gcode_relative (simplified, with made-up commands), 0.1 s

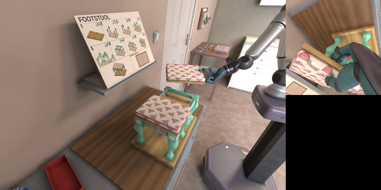R 504 82 297, 96 26 10, 11 -1 -99, 30, tips 14 24 124, 25 69 125, 6 70 125, -10 43 56, -22 42 51. Base. Camera 537 942 659, 30 -78 -55, -93 -37 1

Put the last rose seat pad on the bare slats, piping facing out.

G91 G1 X-1.9 Y11.8 Z-0.3 A0.0 B-0.1 C-2.3 S15.5
